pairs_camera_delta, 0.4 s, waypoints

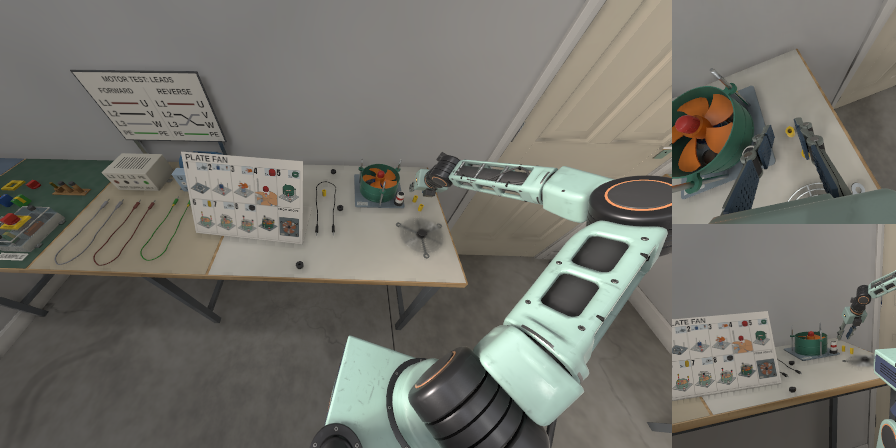R 333 -141 901, 10 2 100, 99 13 -10, 38. Base. Camera 709, 0 -62 -79

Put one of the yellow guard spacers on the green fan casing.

position x=+4 y=+13 z=+10 rotation rx=-0.1 ry=+0.1 rz=+0.0 | base forward=+0 left=+0 turn_left=+0.0
